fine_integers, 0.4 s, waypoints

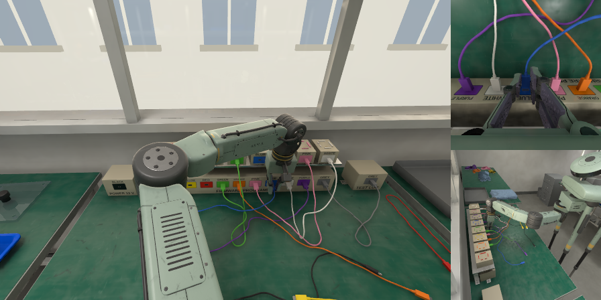R 819 -9 63, 14 5 -99, -28 96 1, 16. Base. Camera 242 22 568, 82 21 -54, 25 -97 0
81930,-868,6260,-4222,29659,424,1599,0,0,0

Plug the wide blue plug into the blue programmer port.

82540,-622,6271,-4117,29610,295,0,3,3,1
